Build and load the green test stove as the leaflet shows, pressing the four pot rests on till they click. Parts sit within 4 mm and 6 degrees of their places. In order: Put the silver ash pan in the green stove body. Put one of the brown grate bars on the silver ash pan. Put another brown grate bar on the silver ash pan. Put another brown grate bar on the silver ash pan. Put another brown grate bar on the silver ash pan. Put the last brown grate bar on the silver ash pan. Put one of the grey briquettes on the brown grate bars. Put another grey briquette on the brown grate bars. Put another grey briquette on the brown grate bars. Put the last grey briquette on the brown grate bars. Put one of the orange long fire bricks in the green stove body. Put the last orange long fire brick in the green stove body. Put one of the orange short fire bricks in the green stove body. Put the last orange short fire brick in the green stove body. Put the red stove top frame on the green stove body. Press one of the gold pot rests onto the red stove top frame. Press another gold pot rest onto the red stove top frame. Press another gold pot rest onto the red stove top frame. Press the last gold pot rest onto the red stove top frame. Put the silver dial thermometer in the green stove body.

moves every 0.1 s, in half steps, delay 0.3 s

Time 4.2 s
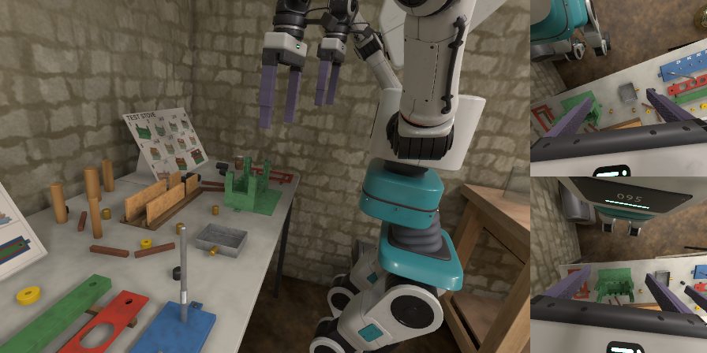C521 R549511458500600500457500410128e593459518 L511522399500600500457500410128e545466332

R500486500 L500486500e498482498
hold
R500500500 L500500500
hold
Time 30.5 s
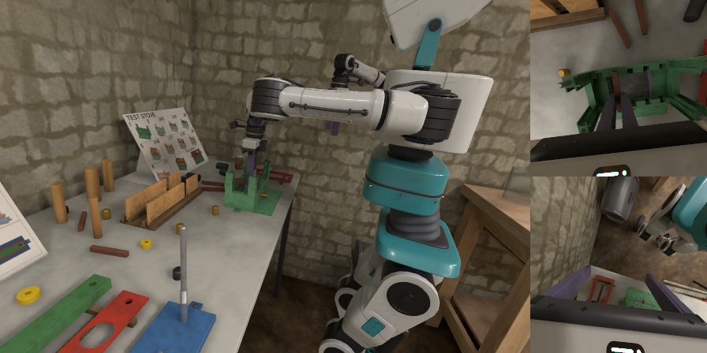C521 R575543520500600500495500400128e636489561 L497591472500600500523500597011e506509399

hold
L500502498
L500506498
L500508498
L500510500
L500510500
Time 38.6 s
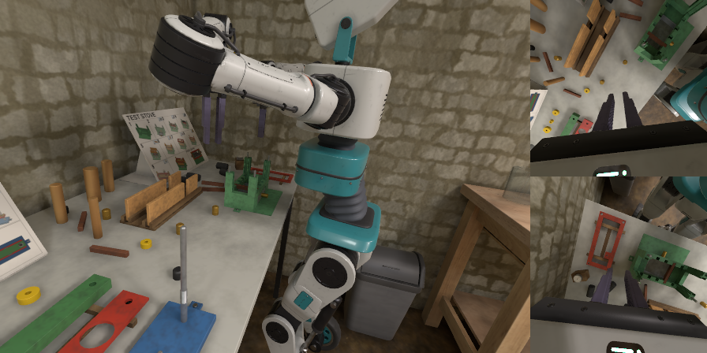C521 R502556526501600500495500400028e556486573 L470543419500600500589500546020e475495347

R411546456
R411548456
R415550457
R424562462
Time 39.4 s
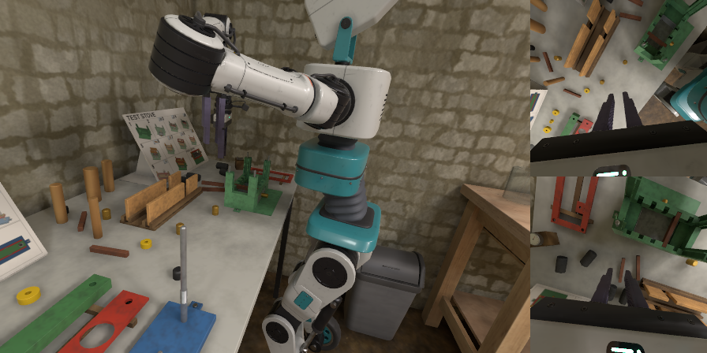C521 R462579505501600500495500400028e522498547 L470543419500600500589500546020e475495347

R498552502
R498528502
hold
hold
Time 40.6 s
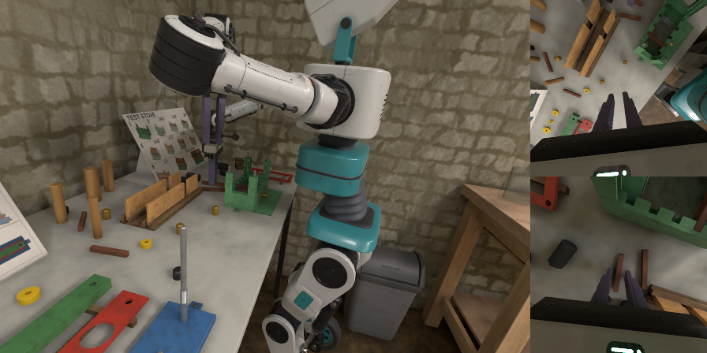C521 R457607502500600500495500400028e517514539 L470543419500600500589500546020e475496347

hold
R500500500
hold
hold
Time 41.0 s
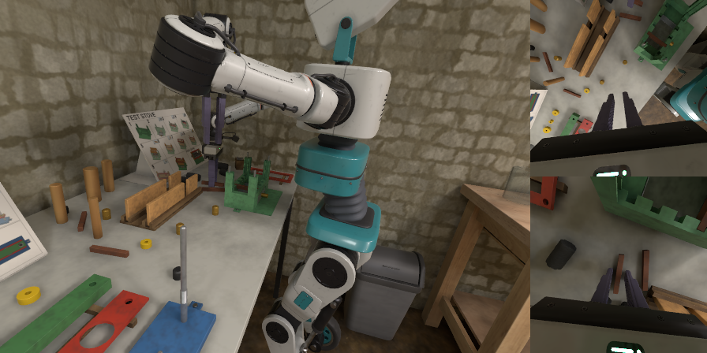C521 R457608502500600500495500400028e517514539 L470543419500600500589500546020e475496347

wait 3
R500474500
R502446500
R506426499
R518422496500502500500
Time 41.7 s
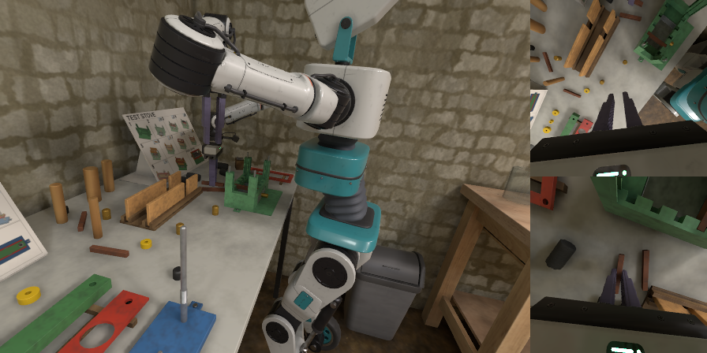C521 R457608502500600500495500400011e517514539 L470543419500600500589500546020e475496347

R543434488500506500500
R572456478500510498500
R591478473500512498500
R601490470500512498500e527472533
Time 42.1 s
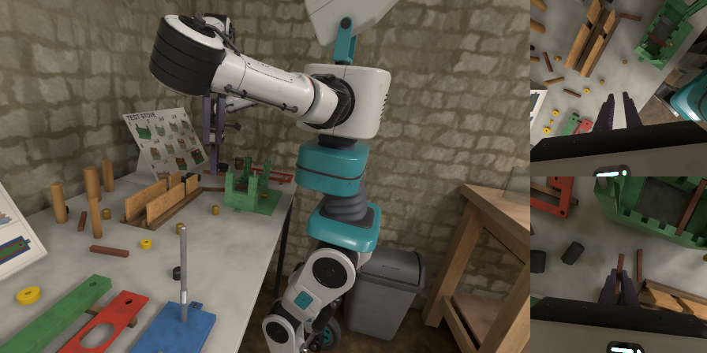C521 R458593502499600500494500400011e518506543 L470543419500600500589500546020e475496347

R605498469500514498500e524476527
R603502469500514498500e519480520
R587504474500512498500
R566508479500508498500
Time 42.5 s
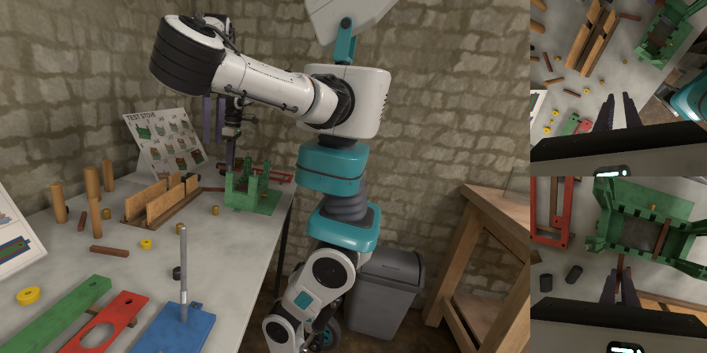C521 R477587496499600500486500401011e524498551 L470543419500600500589500546020e475495347

R537518489500504498500
R514526496
R504518497
hold
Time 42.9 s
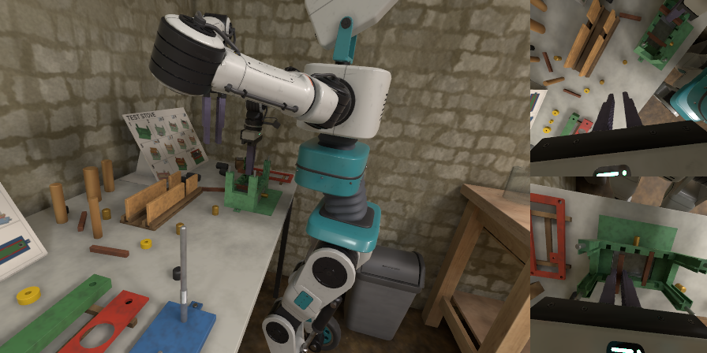C521 R496588490499600500477500403011e527495554 L470543419500600500589500546020e475495347

R500500500
hold
hold
R498502500
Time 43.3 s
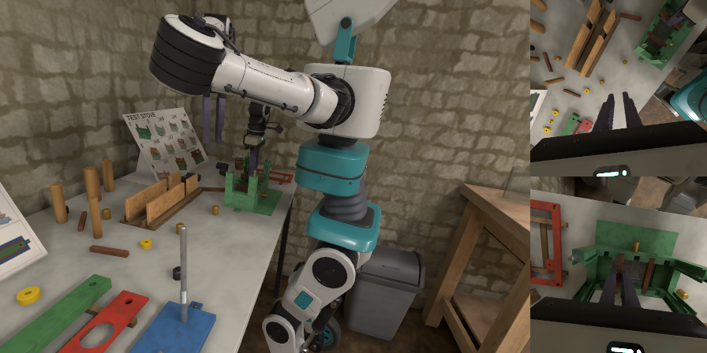C521 R498591490500600500477500403011e527497554 L470543419500600500589500546020e475495347

R498506500
R498510500
R500510500
R500510500
R500510498
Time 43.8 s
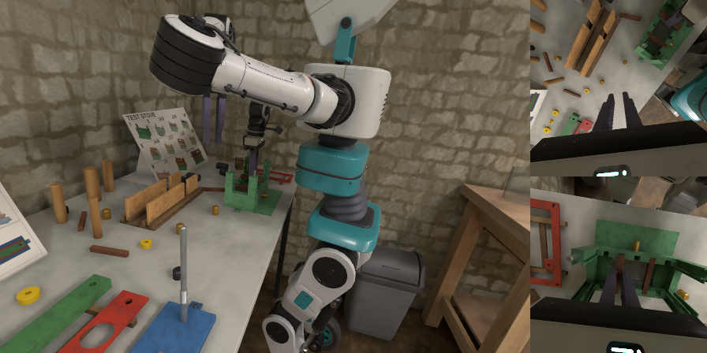C521 R497592490500600500477500403011e526497553 L470543419500600500589500546020e475495347

R500510500
R500510500
R500508500
hold
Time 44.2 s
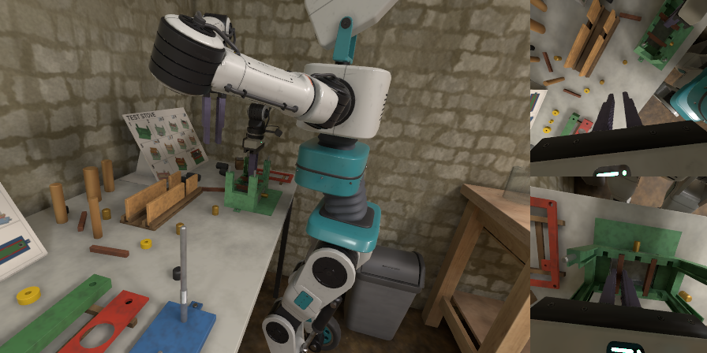C521 R497595490500600500477500403011e526499553 L470543419500600500589500546020e475495347

hold
R502500500498500500510
R502500500498500500509
R500500500
hold
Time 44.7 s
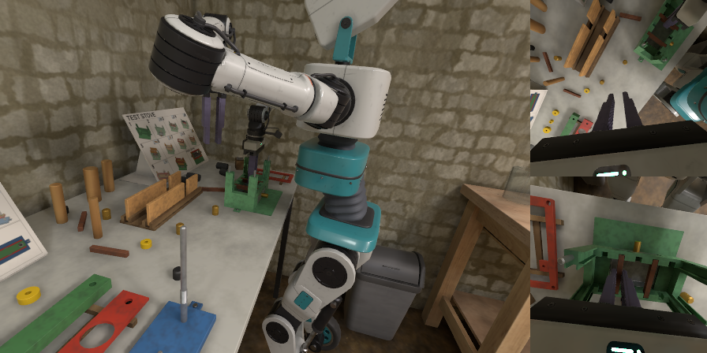C521 R497596490500600500477500403011e526500553 L470543419500600500589500546020e475495347

hold
hold
R500478500 L478510499
R500452500 L453522497502500502500
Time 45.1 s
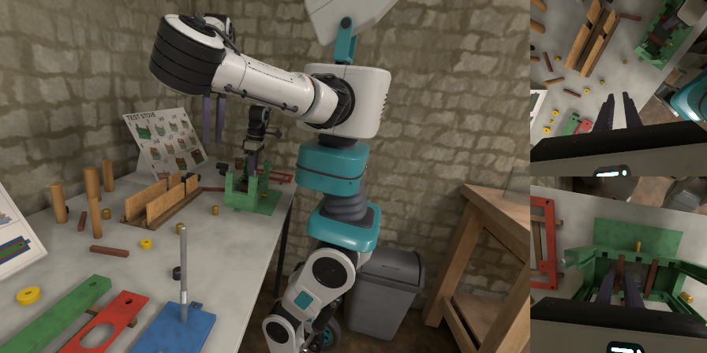C521 R497596490500600499477499403020e526500553 L470543419500600500589500546020e475495347

R500428502 L432534493505500503500
R503416506e521448509 L416540492506500503500
R513416522502496500500 L410544490506500503500
R526424541502490500500 L408544491506500503500
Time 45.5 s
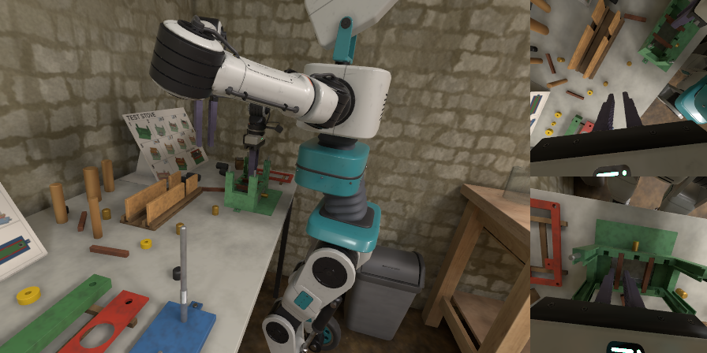C521 R497589490500600499477499403020e527497554 L463546419499600501589500546020e475497347

R536434557500486500500 L406544491505500505500
R542442567500486498500 L406544491505500505500
R543448573500486498500 L406544493507500505500e490508512
R545452574500484498500 L406544493507500505500e486508516
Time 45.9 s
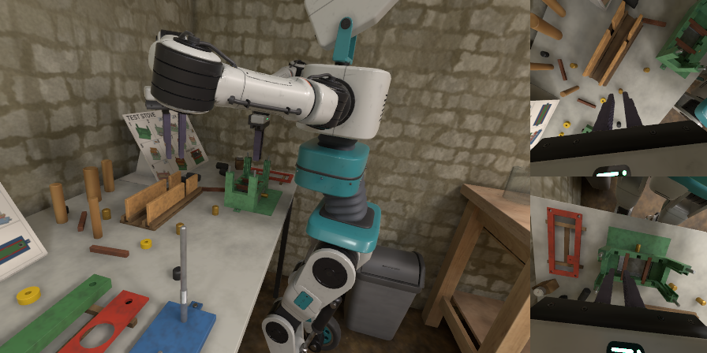C521 R500573495499600500480500402020e535487559 L446554417498600505589499546020e475502345

R547456574502484498500 L406544491505500505500e483508523
R545456574502484498500 L406544493505500505500
R545454574502482500500 L404542493507500505500
R545454574502484500500 L406542493507500505500
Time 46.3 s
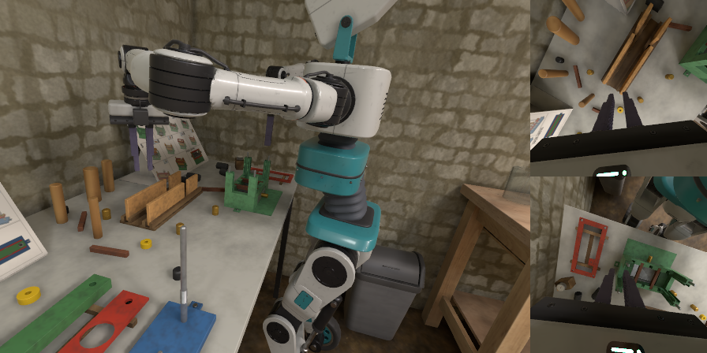C521 R510561510499600499492499400020e554484571 L426564415496599509589499546020e472504348

R545456572502484498500e585510514 L406542493507500505500
R540458567502486498500 L406544493507500505500
R532468552502488498500 L410550494505500505500
R521478537502492498500 L417556496505500505500
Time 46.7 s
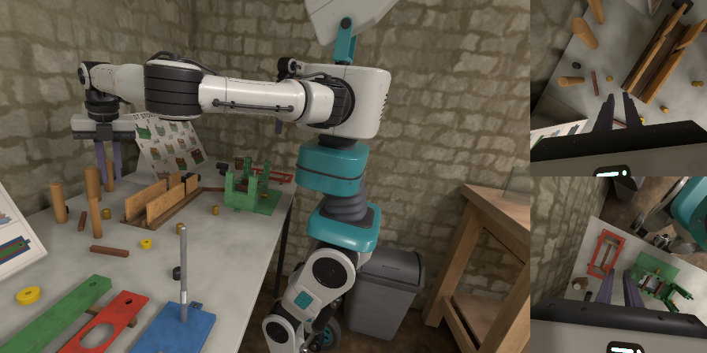C521 R521550529499600500506500400020e575487578 L403575413494599514589499546020e467507356

R509488521 L441564498
L470568500503498504508
R500500500 L486558502
R500500498500500500500 L494544501
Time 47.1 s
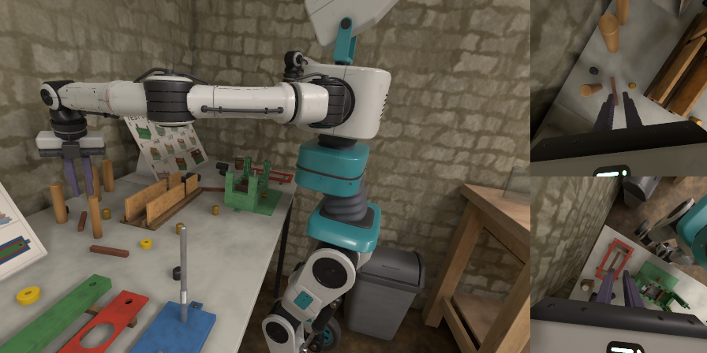C521 R527543539499600500514500401020e589490580 L384587411492598518589499545020e460513371

L498524502
hold
hold
hold
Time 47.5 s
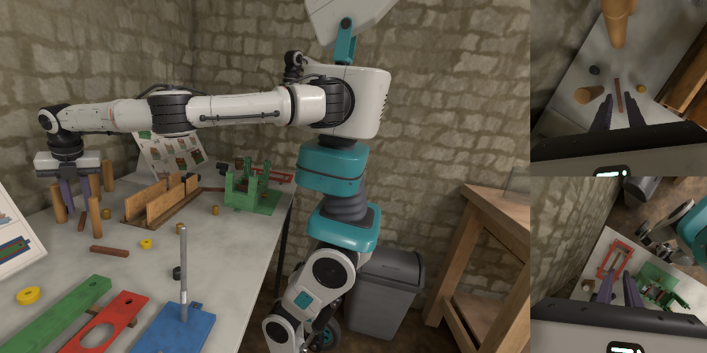C521 R527543539500600500514500401020e589490580 L382599411491598519589500546028e459519378

hold
hold
L498518500
L498534500
L500538502
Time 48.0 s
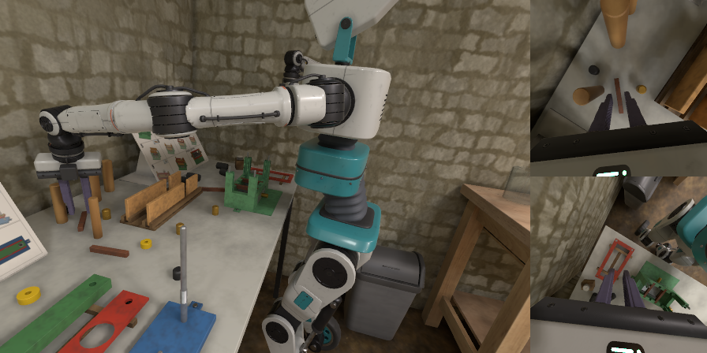C521 R527543539500600500514500401020e589490580 L382599411490598519589500546028e459520378

L502532502
L500518500
hold
hold
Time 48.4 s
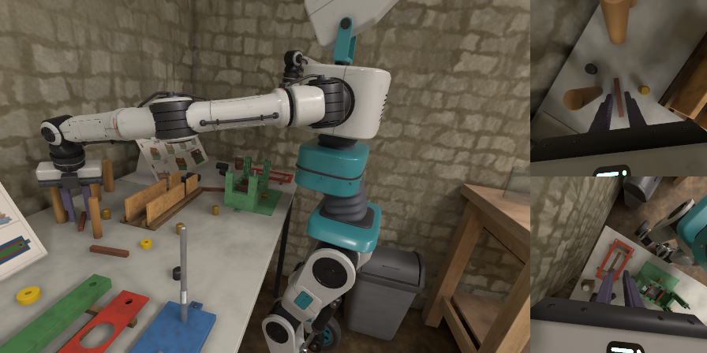C521 R527543539500600500514500401020e589490580 L382606411491598519589500546028e459523380

L500500500498500500472
hold
hold
hold
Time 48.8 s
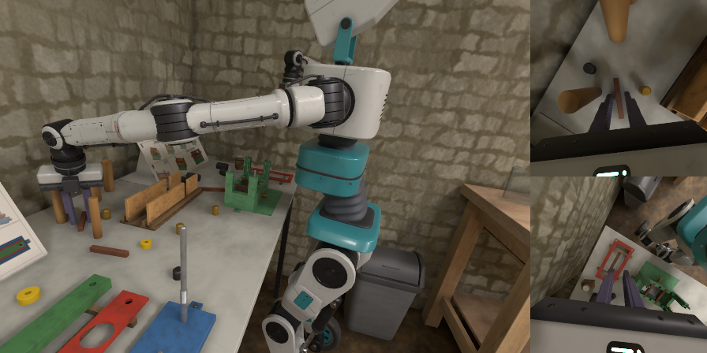C521 R527543539500600500514500401020e589490580 L382607411490598519589500546028e459524381

hold
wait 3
L500476500
L500448500
L505426503
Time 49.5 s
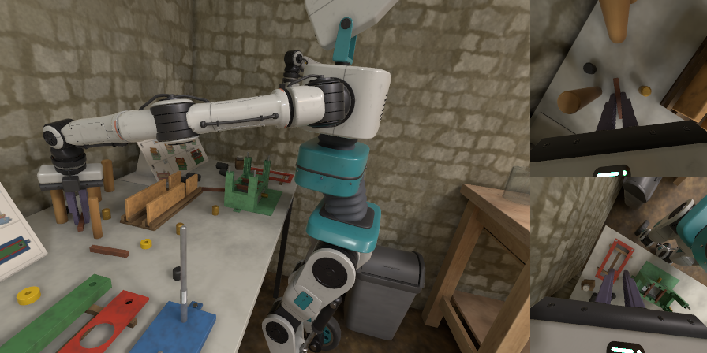C521 R527543539500600500514500401020e589490580 L382607411490598518589500546011e459524381

L513418508500498500500
L533424522500492500500
L557438534502488500500
L575456546502484500500
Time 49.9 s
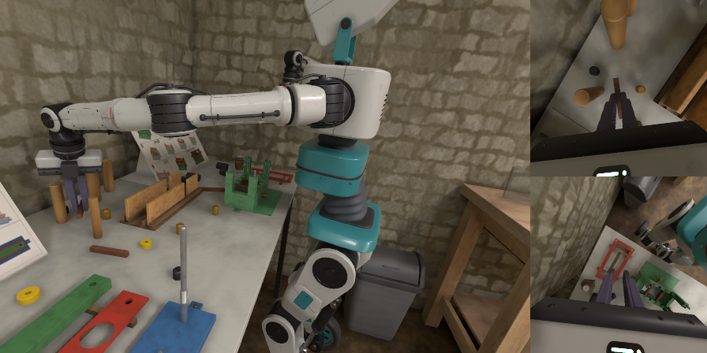C521 R527543539500600500514500401020e589490580 L382595412490598518589501546011e459519377

L584468551502482498500e518474455
L586476554500482498500
R500500502 L589478556500482498500
L589478556502482498500
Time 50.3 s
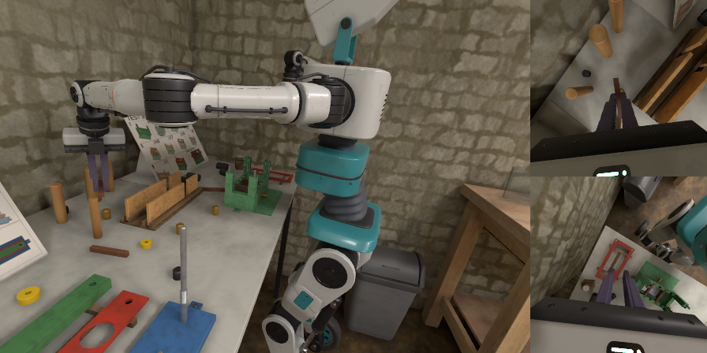C521 R527543539500600500514500401020e589490580 L393584418487598517584501554011e463512364

L586478554502482498500
L586476554502482498500
L586476554500482498500
L586478554500482498500
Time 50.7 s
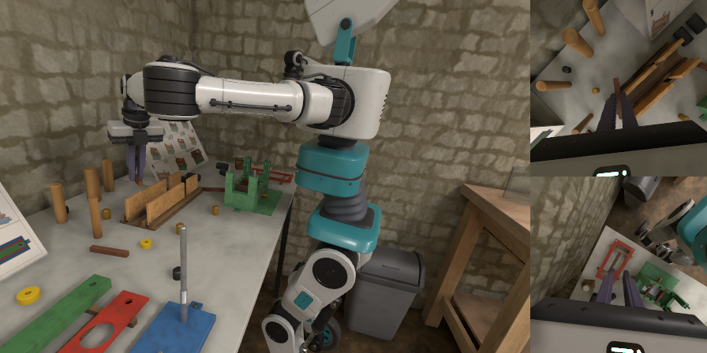C521 R527543539500600500514500401020e589490580 L415578432485598515575501567011e466508359

L586478554500480498500
L586478554500480498500
L586478552500482500500e482480545
L586478552502482500500e483478551
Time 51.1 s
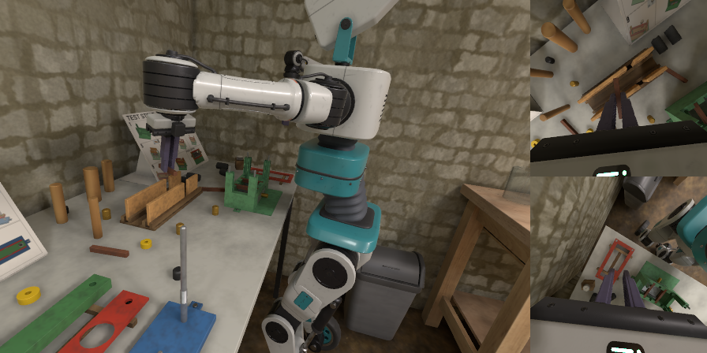C521 R527543539500600500514500401020e589490580 L434573444484598513565501576011e464506361

L586478552502480498500
L586478554500480498500
L586476554500482498500
L586478552500482498500
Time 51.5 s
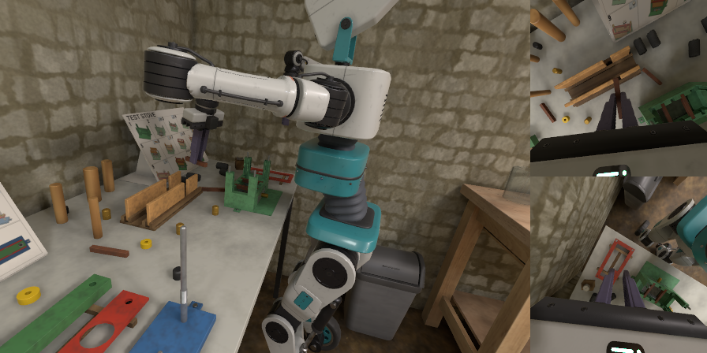C521 R528543539500600500514500401020e589490580 L453568455482598511553501585011e460502371

L586478552502482500500
L586482554502480500500
L586492554500480500500e511476604
L578512550500482498500
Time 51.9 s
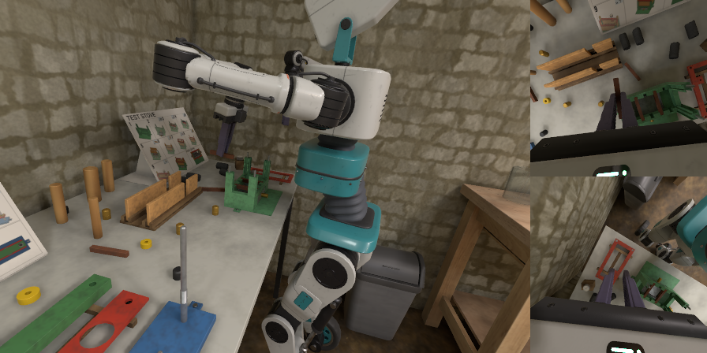C521 R527543539500600500514500401020e589490580 L472563467481598508540501592011e457498390

L566534541502486498500
L544560526502490500500
L524578515
L511590505
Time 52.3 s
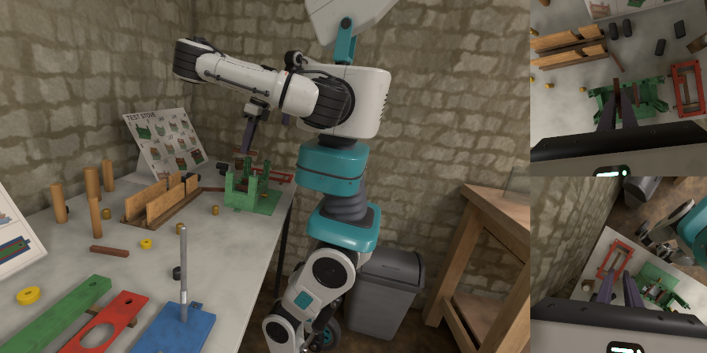C521 R528543539500600500514500401020e589490580 L490564478480598505527501596011e459494412

L502592502
L500574500
L500550500
L500524498
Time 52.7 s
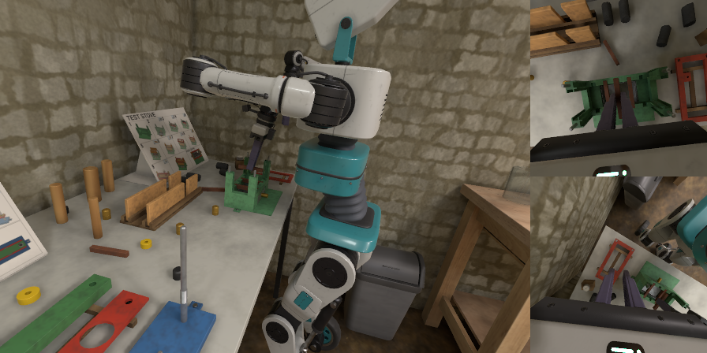C521 R527543539500600500514500401020e589490580 L495581481480598505524500597011e461502421

hold
hold
hold
L500500500
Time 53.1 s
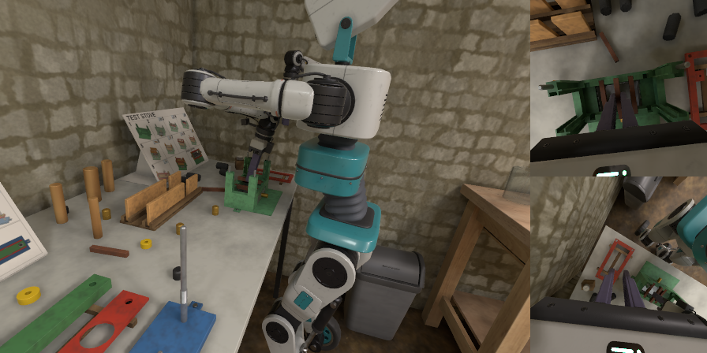C521 R527543539500600500514500401020e589490580 L495591481480598505524500597011e461510422

L500502500500498498500
L500506500
L500508500
L500510500
L500510500
L500510500
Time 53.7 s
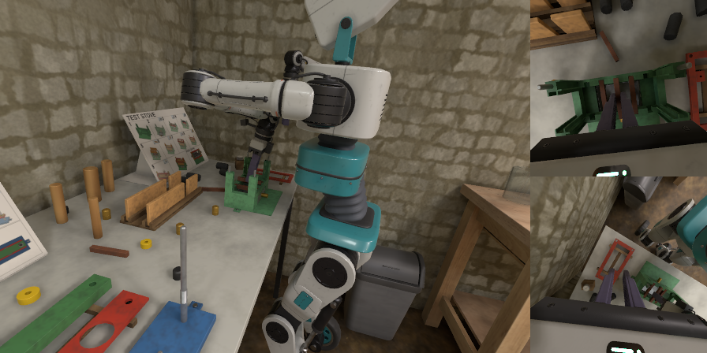C521 R527543539500600500514500401020e589490580 L495592481481598505523500597011e461510422

L500512500
L500512500
hold
hold
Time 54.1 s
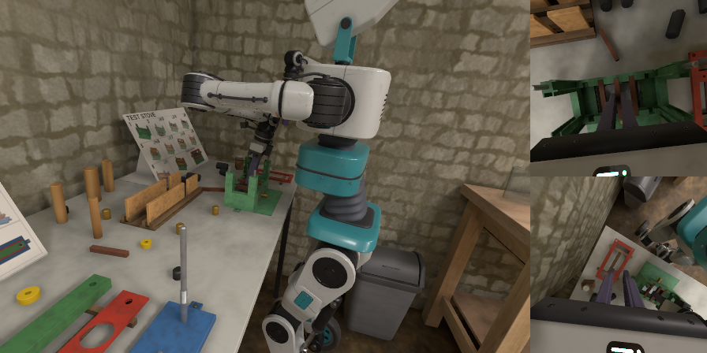C521 R527543539500600500514500401020e589490580 L495594481480598505523500597011e461511422

L500500500500500500510
L500500500500500500509
hold
hold
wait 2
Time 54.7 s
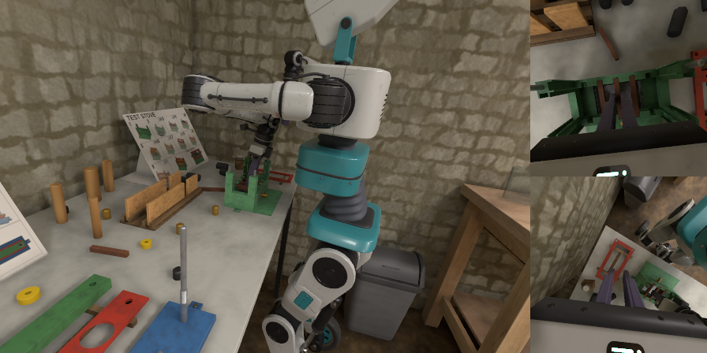C521 R527543539500600500514500401020e589490580 L495596481480598505523500597011e461512422

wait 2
R482510486 L500476500
R464520471 L500448498e498466498
R445530457 L497432490e496452488
R432536449 L491426479500498498500
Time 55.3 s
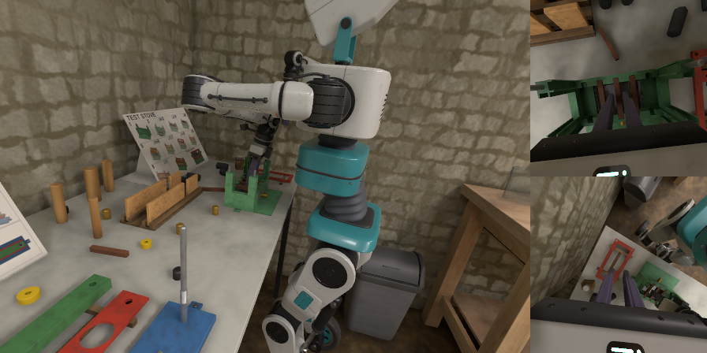C521 R527543539500600500514500401020e589490580 L495596481480598505523500597020e461512422

R425540444 L482428456499496496500
R425540442e405486471 L472436433497496494500
R425540442 L466444420497496492500
R425540444 L466448416497496492500
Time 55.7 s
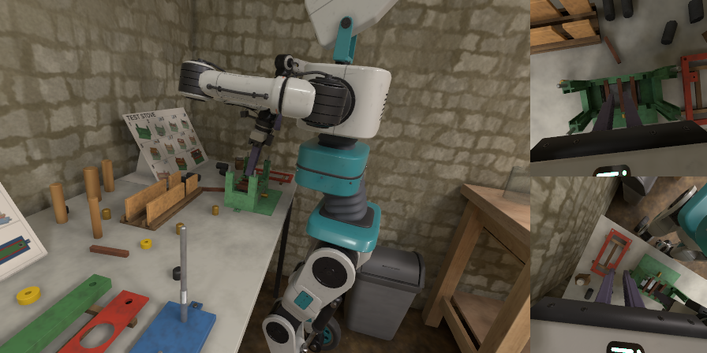C521 R516549530500600500514500401020e574486578 L494582479481598505523500597020e460504419

R425540442 L466450414497496490500
R423540442 L466450414497494490500
R423540444e420512447 L466452414497494492500
R425540444 L466452416497494492500
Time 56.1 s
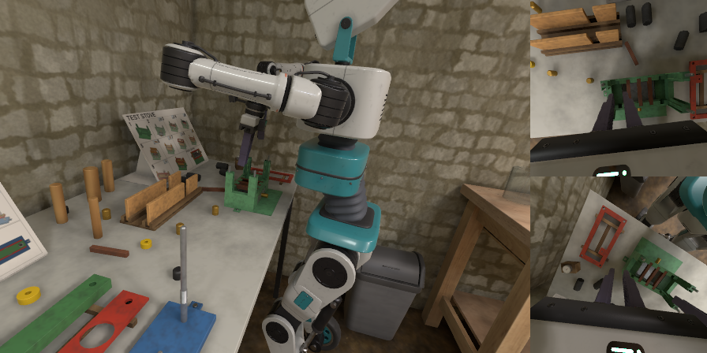C521 R500558518501600500514500401020e553485571 L487568462486599503520500598020e457498397

R425540444 L466450416497494492500
R425540444 L466450414497496492500
R425544444 L466452416497496492500
R428548448 L469454422497494492500
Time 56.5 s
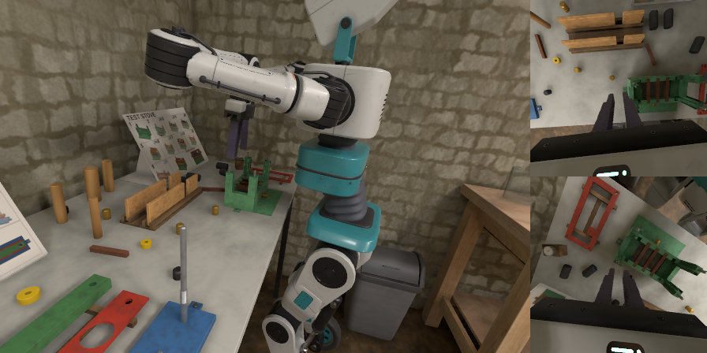C521 R483567505501600500514500401020e534488559 L480557444492600502516499599020e461496371

R437560454 L475464439497496494500
R451572465 L482476458497498496500
R471578480 L491488479
R487576496500500502508
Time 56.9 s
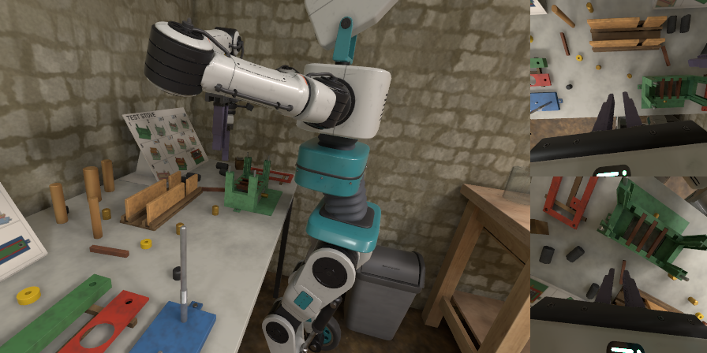C521 R467577493501600500514500401020e520496544 L473547425498600501512500599020e471497352

R496562501e495530491
R500546502e497516494
R500524502e502510502
R500508500e503504504
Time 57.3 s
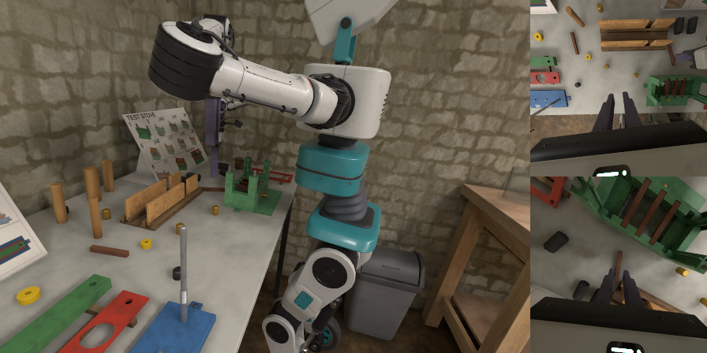C521 R460593487501600500514500401020e515507535 L470543419500600500511500599020e474497348

Le503494495
hold
R500498500
hold
